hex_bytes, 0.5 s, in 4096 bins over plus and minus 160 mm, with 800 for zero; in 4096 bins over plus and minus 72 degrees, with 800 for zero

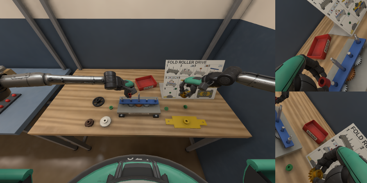R 280 413 354, 0 100 -1, -47 1 88, 15, tips 16 31 124, 24 61 125, 6 62 125, -10 43 56, -22 42 51. L -52 450 372, -1 100 1, -48 0 -88, 15, tips 15 -31 124, 24 -62 125, 6 -61 125, -10 -43 56, -22 -42 51. Base. Head 0 47. Camera 605, 0 75 66, 100 0 0

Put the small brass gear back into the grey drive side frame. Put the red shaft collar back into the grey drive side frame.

800800800800800800FE78008008008008008008008008008008008008008008008377D085F800800800FD8800800800800800800800800800800800800800800800800800800800800
